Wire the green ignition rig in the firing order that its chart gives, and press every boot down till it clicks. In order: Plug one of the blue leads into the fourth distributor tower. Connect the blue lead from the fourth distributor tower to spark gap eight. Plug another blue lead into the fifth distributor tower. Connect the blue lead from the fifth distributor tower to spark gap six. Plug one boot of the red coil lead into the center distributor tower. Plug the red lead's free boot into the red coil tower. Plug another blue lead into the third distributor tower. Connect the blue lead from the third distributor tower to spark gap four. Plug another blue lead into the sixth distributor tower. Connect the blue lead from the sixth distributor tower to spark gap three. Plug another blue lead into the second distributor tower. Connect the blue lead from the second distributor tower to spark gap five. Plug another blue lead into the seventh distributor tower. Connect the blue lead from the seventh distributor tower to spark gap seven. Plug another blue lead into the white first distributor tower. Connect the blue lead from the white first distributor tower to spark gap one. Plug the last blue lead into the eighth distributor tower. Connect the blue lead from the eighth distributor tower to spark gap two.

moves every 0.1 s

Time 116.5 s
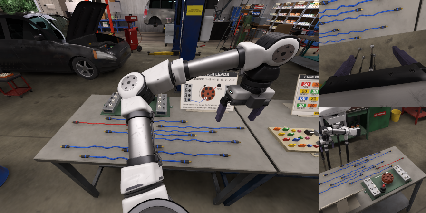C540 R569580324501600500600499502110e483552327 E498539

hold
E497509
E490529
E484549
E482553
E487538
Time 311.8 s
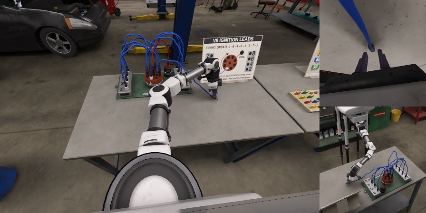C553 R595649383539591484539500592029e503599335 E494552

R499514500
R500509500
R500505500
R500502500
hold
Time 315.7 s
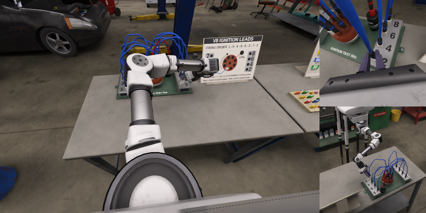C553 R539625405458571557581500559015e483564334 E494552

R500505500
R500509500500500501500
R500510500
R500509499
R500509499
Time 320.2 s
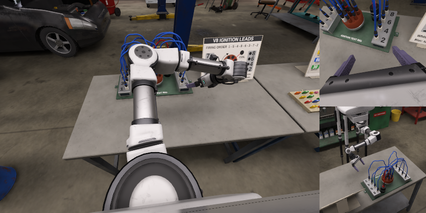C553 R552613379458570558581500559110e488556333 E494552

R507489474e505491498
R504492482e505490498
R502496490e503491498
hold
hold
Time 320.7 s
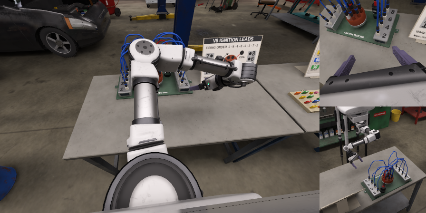C553 R554609370458570557581501559110e489552332 E494552

hold
hold
hold
hold
hold
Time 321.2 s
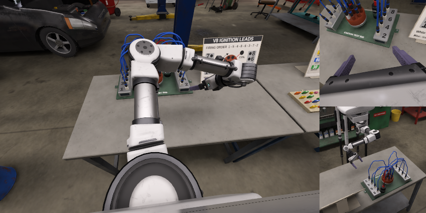C553 R554609370458570557581501559110e489552332 E494552

hold
hold
hold
hold
hold
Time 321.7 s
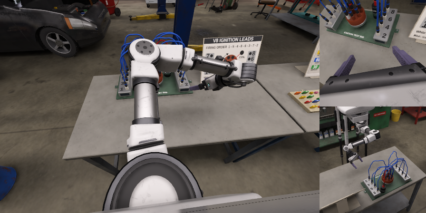C553 R554609370458570557581501559110e489552332 E494552

done
